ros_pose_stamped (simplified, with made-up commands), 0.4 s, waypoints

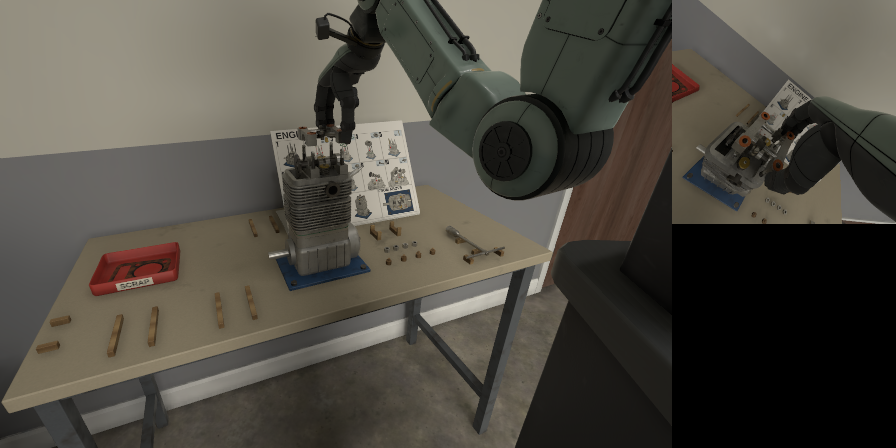R 497 276 1076, -1 2 -100, 87 49 -1, 71, tips 20 11 148, 31 99 150, 9 103 149, -14 52 67. Base. Camera -214 221 1218, 89 7 -45, 8 -100 -1
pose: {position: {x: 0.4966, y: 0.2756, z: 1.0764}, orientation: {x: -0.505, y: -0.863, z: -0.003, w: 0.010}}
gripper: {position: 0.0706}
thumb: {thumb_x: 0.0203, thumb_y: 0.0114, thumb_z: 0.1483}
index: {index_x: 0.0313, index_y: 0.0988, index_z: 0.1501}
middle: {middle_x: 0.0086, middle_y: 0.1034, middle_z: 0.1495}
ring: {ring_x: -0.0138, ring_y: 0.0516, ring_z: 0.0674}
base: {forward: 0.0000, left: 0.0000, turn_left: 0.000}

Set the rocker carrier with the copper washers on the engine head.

pose: {position: {x: 0.4956, y: 0.2753, z: 1.0683}, orientation: {x: -0.504, y: -0.863, z: -0.003, w: 0.013}}
gripper: {position: 0.0562}
thumb: {thumb_x: 0.0222, thumb_y: 0.0455, thumb_z: 0.1426}
index: {index_x: 0.0290, index_y: 0.0844, index_z: 0.1483}
middle: {middle_x: 0.0077, middle_y: 0.0839, middle_z: 0.1459}
ring: {ring_x: -0.0138, ring_y: 0.0515, ring_z: 0.0676}
base: {forward: 0.0000, left: 0.0000, turn_left: 0.001}
